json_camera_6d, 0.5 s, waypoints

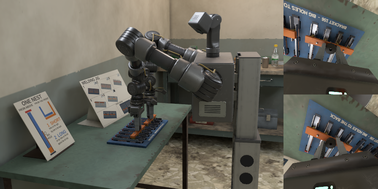R 47 119 1924, 3 97 24, 34 22 -91, 35. L -19 168 1743, 3 97 24, -25 24 -94, 33. Base. Camera 655, -3 -97 -24
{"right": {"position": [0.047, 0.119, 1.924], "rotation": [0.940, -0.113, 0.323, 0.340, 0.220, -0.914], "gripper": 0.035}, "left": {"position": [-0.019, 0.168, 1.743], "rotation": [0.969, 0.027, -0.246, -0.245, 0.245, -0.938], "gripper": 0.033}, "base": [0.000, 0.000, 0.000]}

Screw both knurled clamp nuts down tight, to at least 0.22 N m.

{"right": {"position": [0.047, 0.119, 1.924], "rotation": [0.305, -0.243, 0.921, 0.952, 0.045, -0.303], "gripper": 0.042}, "left": {"position": [-0.019, 0.168, 1.744], "rotation": [0.799, -0.175, 0.575, 0.600, 0.177, -0.780], "gripper": 0.048}, "base": [0.000, 0.000, 0.000]}
